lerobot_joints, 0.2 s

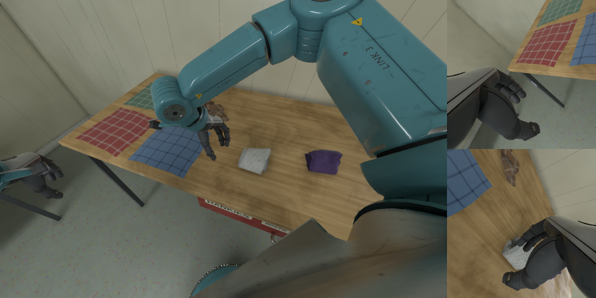R joints 121 19 -120 106 -86 97 -55, 438 -170 938, -36 -11 -93, 58 -80 -13, 53, tips 15 13 124, 21 81 126, 4 81 125. L joints 96 58 -90 122 50 -78 77, 519 245 948, 1 0 -100, -99 -14 -1, 50, tips 15 -14 124, 21 -79 125, 4 -79 125. Torso joints 263. Base. Head -28 50. Camera 154 -36 1313, 57 -30 -77, -47 -88 0
{"right_j1.pos": 120.5, "right_j2.pos": 19.1, "right_j3.pos": -119.8, "right_j4.pos": 105.9, "right_j5.pos": -85.7, "right_j6.pos": 97.4, "right_j7.pos": -54.6, "right_grip.pos": 55, "right_thumb_x.pos": 15.2, "right_thumb_y.pos": 13.1, "right_thumb_z.pos": 124.4, "right_index_x.pos": 21.3, "right_index_y.pos": 81.3, "right_index_z.pos": 125.7, "right_middle_x.pos": 4.3, "right_middle_y.pos": 80.7, "right_middle_z.pos": 125.0, "left_j1.pos": 95.9, "left_j2.pos": 58.1, "left_j3.pos": -89.9, "left_j4.pos": 121.8, "left_j5.pos": 50.3, "left_j6.pos": -77.8, "left_j7.pos": 76.6, "left_grip.pos": 52, "left_thumb_x.pos": 14.8, "left_thumb_y.pos": -14.3, "left_thumb_z.pos": 124.4, "left_index_x.pos": 21.1, "left_index_y.pos": -79.2, "left_index_z.pos": 125.2, "left_middle_x.pos": 3.9, "left_middle_y.pos": -79.3, "left_middle_z.pos": 125.3, "t1.pos": 263.0, "forward.pos": 0.0, "left.pos": 0.0, "turn_left.pos": 0.0, "pan.pos": -28.0, "tilt.pos": 50.1}

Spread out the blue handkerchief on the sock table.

{"right_j1.pos": 121.5, "right_j2.pos": 20.8, "right_j3.pos": -119.4, "right_j4.pos": 109.8, "right_j5.pos": -91.7, "right_j6.pos": 93.8, "right_j7.pos": -58.3, "right_grip.pos": 54, "right_thumb_x.pos": 15.2, "right_thumb_y.pos": 14.0, "right_thumb_z.pos": 124.3, "right_index_x.pos": 21.3, "right_index_y.pos": 80.6, "right_index_z.pos": 125.8, "right_middle_x.pos": 4.3, "right_middle_y.pos": 80.7, "right_middle_z.pos": 124.8, "left_j1.pos": 95.4, "left_j2.pos": 55.2, "left_j3.pos": -89.6, "left_j4.pos": 121.4, "left_j5.pos": 49.9, "left_j6.pos": -78.6, "left_j7.pos": 77.3, "left_grip.pos": 52, "left_thumb_x.pos": 14.9, "left_thumb_y.pos": -14.0, "left_thumb_z.pos": 124.4, "left_index_x.pos": 21.0, "left_index_y.pos": -79.0, "left_index_z.pos": 125.2, "left_middle_x.pos": 4.0, "left_middle_y.pos": -78.9, "left_middle_z.pos": 125.3, "t1.pos": 263.0, "forward.pos": -0.1, "left.pos": -0.1, "turn_left.pos": 0.0, "pan.pos": -28.1, "tilt.pos": 50.0}
